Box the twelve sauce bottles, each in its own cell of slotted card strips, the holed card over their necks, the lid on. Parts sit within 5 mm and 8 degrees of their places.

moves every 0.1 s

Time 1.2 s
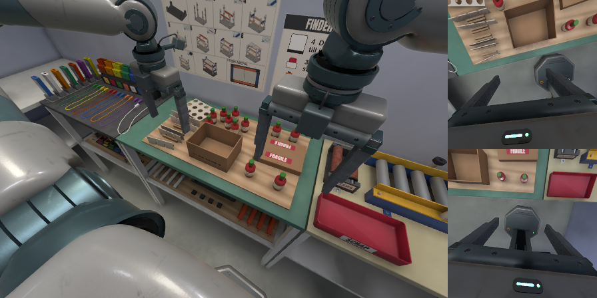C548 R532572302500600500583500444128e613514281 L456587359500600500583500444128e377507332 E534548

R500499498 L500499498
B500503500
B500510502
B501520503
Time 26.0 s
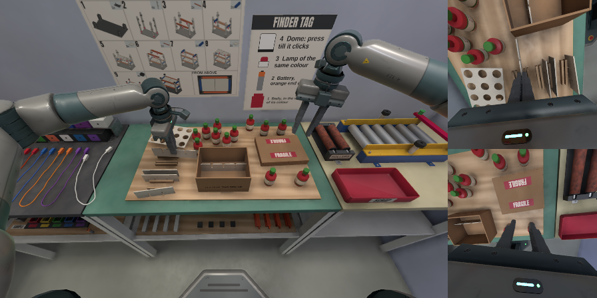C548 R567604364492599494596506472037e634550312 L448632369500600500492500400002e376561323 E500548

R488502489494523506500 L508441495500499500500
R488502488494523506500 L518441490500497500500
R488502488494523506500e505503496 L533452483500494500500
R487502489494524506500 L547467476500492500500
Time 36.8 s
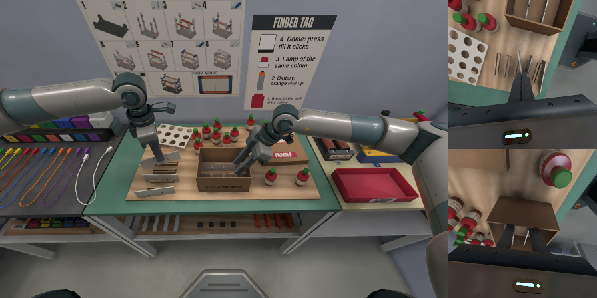C548 R511637351453588500500500400037e622574320 L442621351500600500540500408001e365553315 E500548

L531484499500475500500
L535487500500476500500
L538491499499476500500
L541494499499476500500e533496525
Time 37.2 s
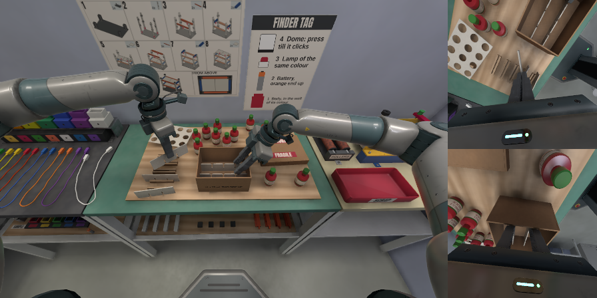C548 R511637351453588500500500400037e622574320 L453617351500600500563500422001e373551322 E500548

L544497500500475500500e535497525
L546498500500475500500e538497525
L546499500500476500500e539500524
R500502499500500500500 L546499500500476500500e541500523
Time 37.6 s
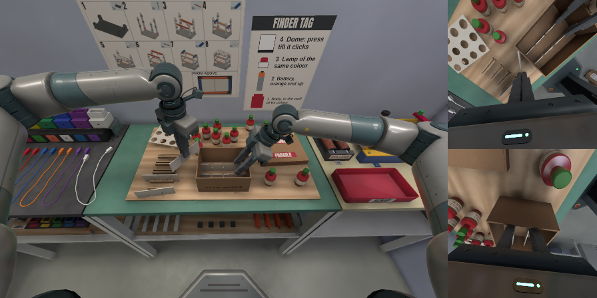C548 R511637351453588500500500400037e622574320 L467617351500600500581500442001e385550329 E500548

L545499500501476499500e539500520
L544500499501476499500e540501519
L539501499501479499500e535501515
L532501499500482500500
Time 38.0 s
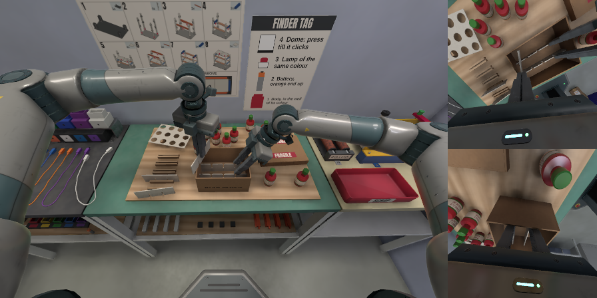C548 R511638351453588500500500400037e622574320 L480617351500600500594500465001e397550336 E500548

L523502499500486500500
L515501500500490500500
hold
R500502498
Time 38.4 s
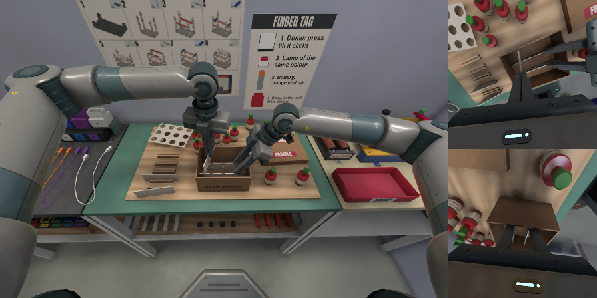C548 R511636351453588500500500400037e622573320 L486616351499600500597500477001e403549338 E500548

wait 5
L499500499
hold
hold
L499506499500499500500
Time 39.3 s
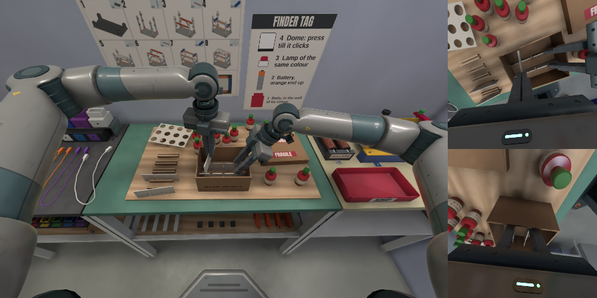C548 R511636351453588500500500400037e622573320 L487617351500600500597500478001e403550338 E500548

L498513499500497500500
L498519499500492500500
L499522499500486500500
L500523499500483500500
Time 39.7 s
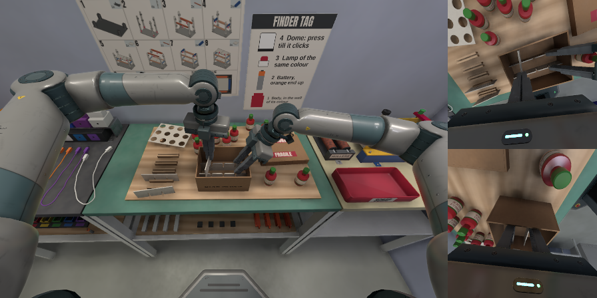C548 R511636351453588500500500400037e622573320 L486622351500600500599500485001e403553338 E500548

L500523499500483500500
L500524499500488500500
L500524499
L500524499
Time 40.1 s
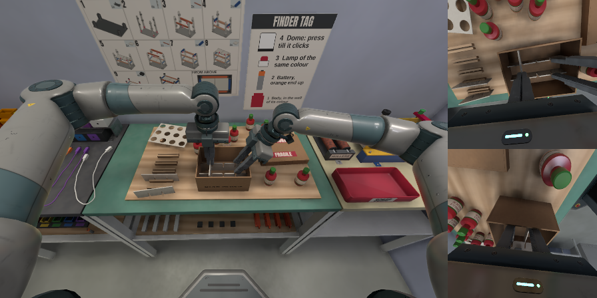C548 R511636351453588500500500400037e622573320 L486629351499600500600501499001e403558338 E500548

L500525499
L500526499
L499527498
L499526498
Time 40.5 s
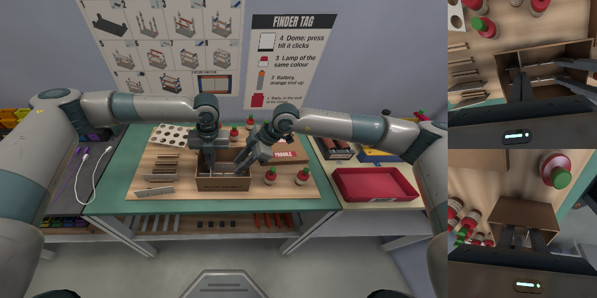C548 R511636351453588500500500400037e622573320 L487637351500600500600500500001e403563338 E500548

L499522499
L499515499
L499510499500500500500
L499506498
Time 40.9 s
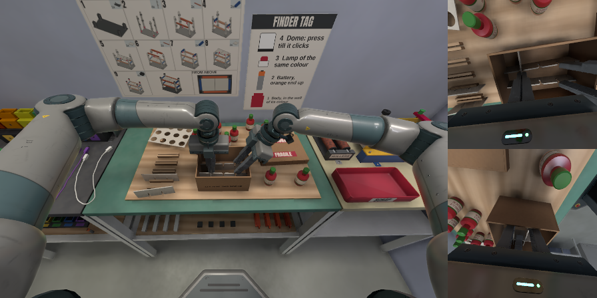C548 R511636351453588500500500400037e622573320 L487642351500600500600500500001e403566337 E500548

hold
hold
R500498499 L499505498500500500511
R501493499 L499504498
R506483499 L500497499e501495501
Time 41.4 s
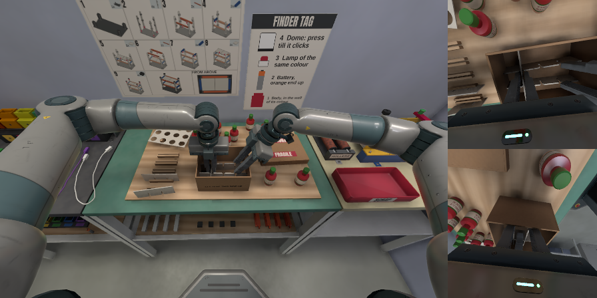C548 R511636351453588500500500400037e622573320 L486643351500600500600500500012e403567337 E500548

R512471498 L500488499
R521457498 L500478499
R528448499501499500500 L499470498500502500500
R534448501501494498500 L497462498500509500500
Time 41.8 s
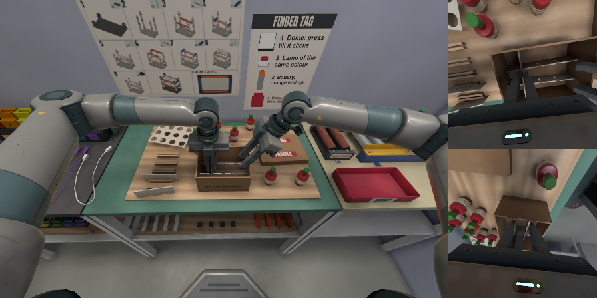C548 R517625351453588500500500400037e627567318 L486638351500600500600500500012e403563337 E500548

R536453503503488497500 L493458497500516500500
R535465504504482495500 L487461494499522500500
R532475505505479495500 L481465491499524500500
R529483506505477494500 L474472488500525500500
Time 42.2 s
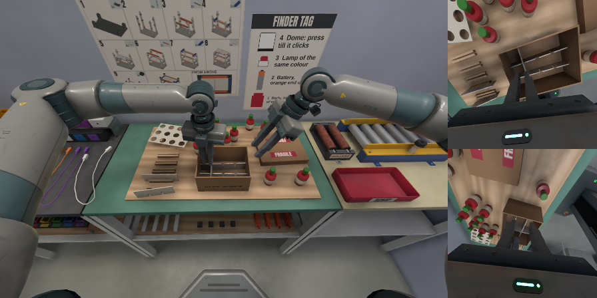C548 R528612352457590496516504401037e631560314 L483626349500600500598500480012e399555336 E500548

R527488507506476494500 L469477486500526500500
R526490508506476494500e499488502 L463483484500526500500
R526493508506476494500 L458488482500526500500e462493480
R526494508506476494500 L454493480500526500500e458495476
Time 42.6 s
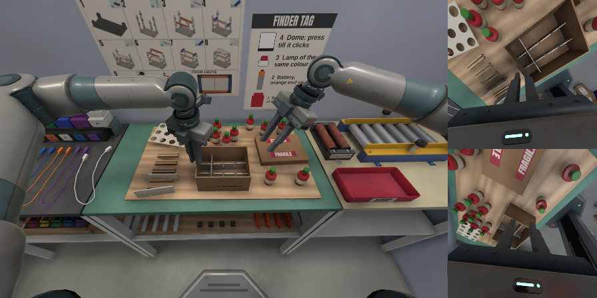C548 R537609355464593492542508409037e632556314 L473619345500600501588500453012e389551331 E500548

R525494508506476493500 L451496478499526500500
R525495508506476493500 L450498477499526500500
R525494508506476493500 L449499477499526501500
R525494509506476494500 L450501477500526501500
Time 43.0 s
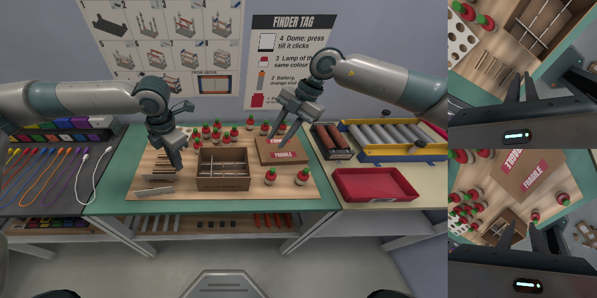C548 R545608358473596490564510424037e631553315 L457619339501600500571500430012e374551322 E500548

R526494509506476494500 L452503478500526501500
R526495509506477494500 L456508480500526500500
R526494509506477494500 L461512482500526500500
R525494509506476494500 L468519485500526500500
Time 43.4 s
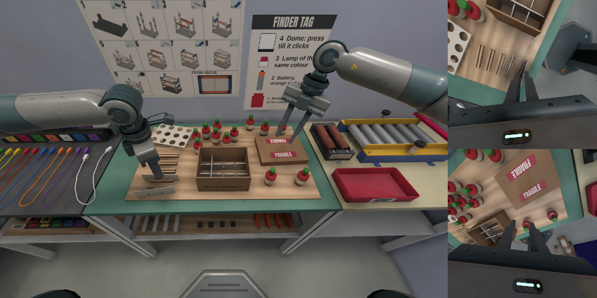C548 R553606361481598490582510444037e632552315 L443621332501600500549500413012e361553310 E500548

R526494509507476493500 L474525488500525501500
R526494510507476493500 L482529491500523501500
R526494510506476494500 L488529494500520501500
R526494510506477494500 L493524496500515500500e496510494
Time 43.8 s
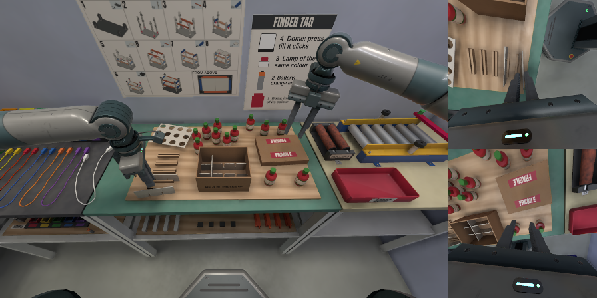C548 R561605364490599493595507468037e632550314 L436630330500600500524500403012e355558304 E500548

R525494510506477494500 L496518498500510500500e499505498
R523495508506479494500 L499510498500506500500e500503500
R519495507505482495500
R514496505504486496500
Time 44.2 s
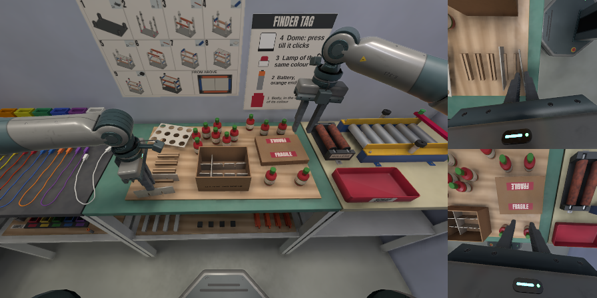C548 R569603367497600498600502492037e633549313 L435634329500600500515500401012e355559303 E500548

R510497503502491497500 L500500499
R506498502501495498500
hold
hold
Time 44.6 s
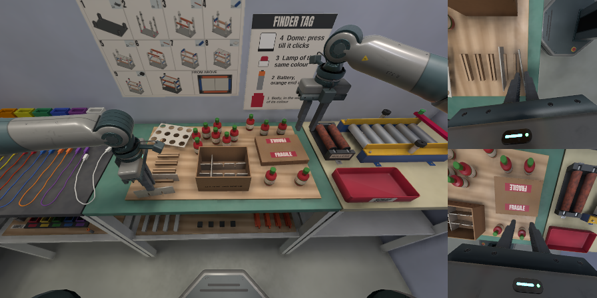C548 R571602369500600499600500500037e634548313 L435634329500600500515500401012e355559303 E500548

hold
hold
L501504499
L502509499
L502516499
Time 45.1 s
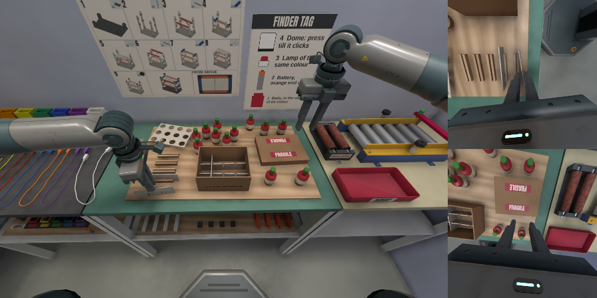C548 R571602369500600499600500500037e634548313 L435636329500600500515500401012e355559303 E500548

L501520499
L500519499
L500516499
hold
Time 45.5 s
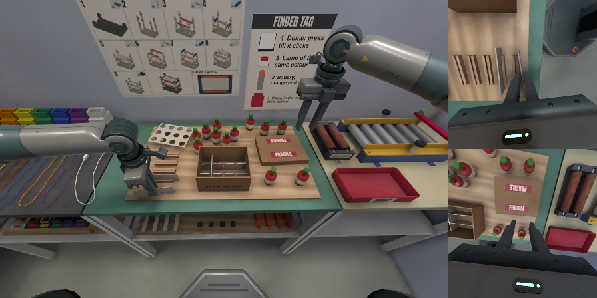C548 R571602369500600499600500500037e634548313 L436642329500600500515500401012e356563304 E500548

hold
L500501499
hold
hold
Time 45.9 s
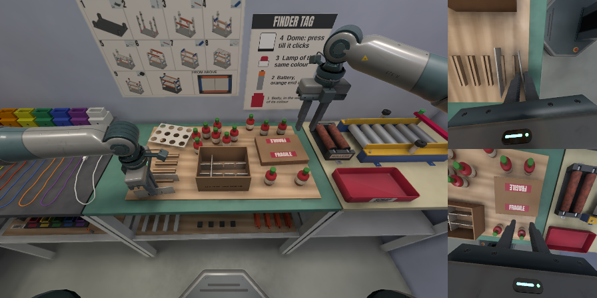C548 R571602369500600499600500500037e634548313 L436643329500600500515500401012e356563304 E500548

L500499499500500500488
hold
hold
hold
L500497499
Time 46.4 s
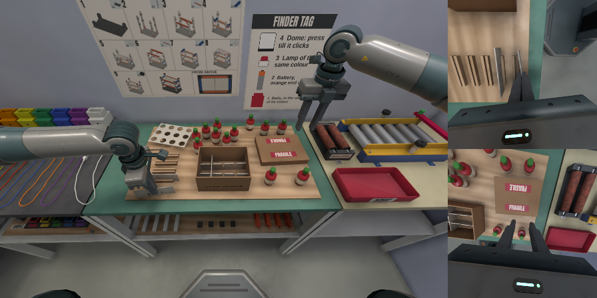C548 R571602369500600499600500500037e634548313 L436643329500600500515500401001e356563304 E500548

L500484499
L500470499500498500500
L503457500500492500500
L506452501500485500500
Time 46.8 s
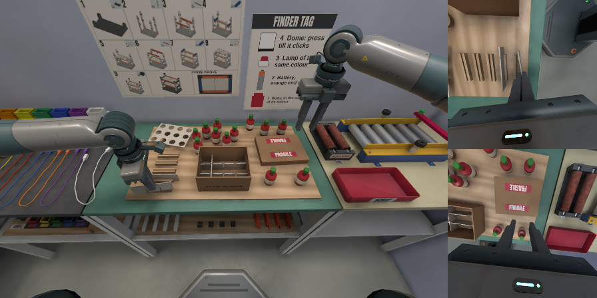C548 R571602369500600499600500500037e634548313 L436634329500600500520500402001e355560304 E500548

L512453503500479500500e510476513
L518457505500477500500e515476519
L525464508500476500500
L532470510500476500500
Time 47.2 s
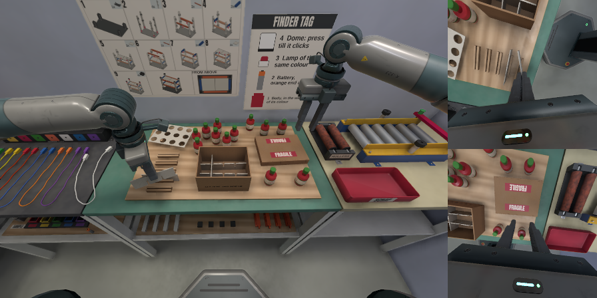C548 R571602369500600499600500500037e634548313 L442621331500600500543500410001e359553308 E500548

L539477512500475500500
L545484514500475500500
L551490516500476500500
L555494518500476500500
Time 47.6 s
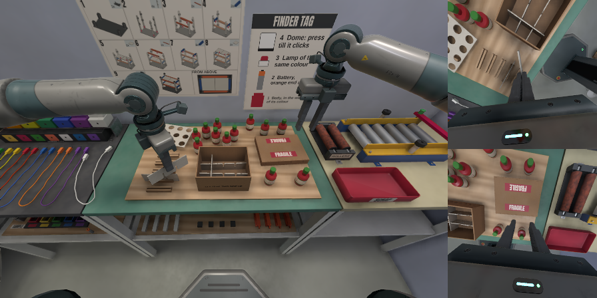C548 R571602369500600499600500500037e634548313 L456616336500600500566500425001e371549320 E500548

L557497519500476500500
L558499519500475500500
L559499519501475499500e555497531
Re499499501 L559499519501476499500
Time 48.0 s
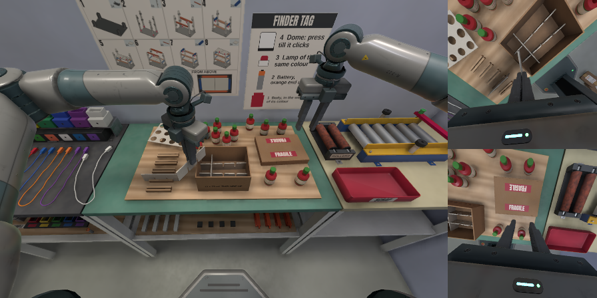C548 R571602369500600499600500500037e633547313 L474615342500600500584500445001e388548331 E500548

L558499519501476499500
L556499518501477500500
L550501516501479500500
L542502513501482500500
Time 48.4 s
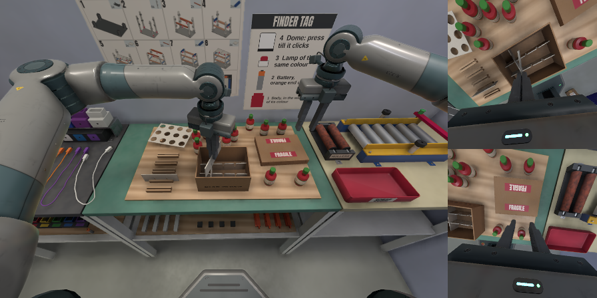C548 R571602369500600499600500500037e633548312 L491616348499600500595501467001e406547339 E500548

L530502509501486499500
L519502506500490499500
hold
hold
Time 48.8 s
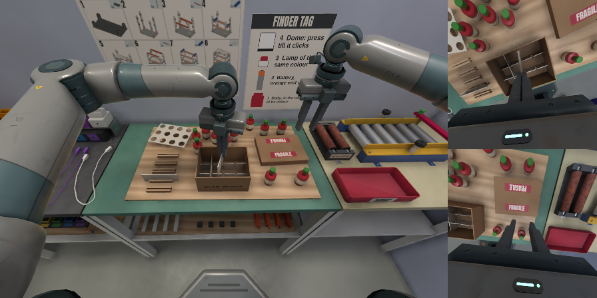C548 R571602368500600499600500500037e633548312 L498617351499600500597500478001e414548341 E500548

hold
hold
hold
L499506499
L499513500501498500500
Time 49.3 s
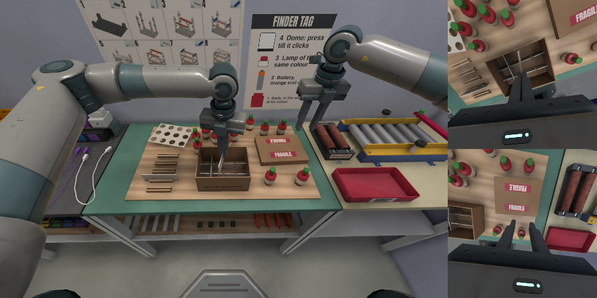C548 R571602369500600499600500500037e633548312 L498618351500600500598500478001e414548341 E500548

L499519500501492500500
L499521499501486500500
L500523499500483500500
L500524498500483499500
